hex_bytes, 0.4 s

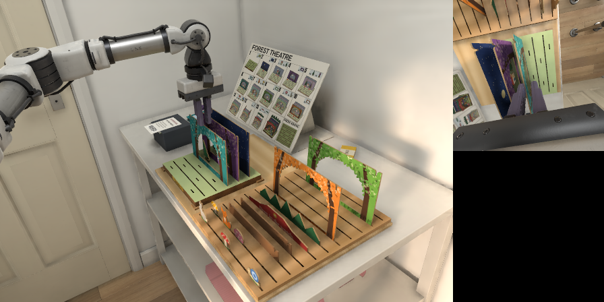R -96 393 852, -2 100 -2, -84 -3 -54, 13. Base. Camera 591, -5 50 86, 100 9 0

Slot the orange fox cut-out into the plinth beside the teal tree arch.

9E994C82A92783E4E3AF2800800800
